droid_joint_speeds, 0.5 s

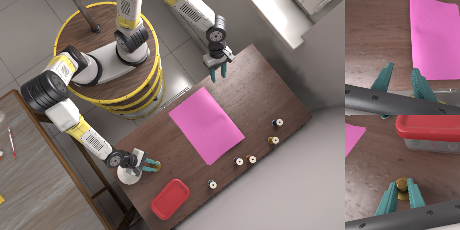R joints -11 29 -8 111 66 22 80, 674 -4 33, 45 46 -77, 71 -71 0, 22. L joints 21 -6 -25 123 19 39 118, 426 437 138, 47 -1 -88, -1 -100 0, 40. Camera 612 124 1188, -11 5 -99, 42 91 0

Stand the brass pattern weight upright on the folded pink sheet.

[-0.07, -0.04, -0.07, -0.02, -0.11, 0.05, 0.14, 1.00, 0.00, 0.00, 0.00, 0.00, 0.00, 0.00, 0.00, 0.64]
